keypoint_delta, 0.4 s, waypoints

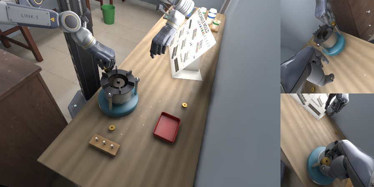R -107 480 534, 0 100 -1, 100 0 2, 10, tips 16 30 124, 15 65 125, 7 44 63, -10 41 57, -22 41 52. L 125 457 636, 0 100 0, 66 0 75, 21, tips 15 -22 124, 15 -72 125, 6 -44 74, -10 -40 66, -21 -39 59. Base. Camera 649, 8 77 63, 100 -10 0

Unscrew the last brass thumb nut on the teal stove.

R500500500513500492488500509t501519494i503480492m500501499r500502499l500500500 L500500500497500497503500504t500500500i500500500m500500500r500500500l501500500 B500500500
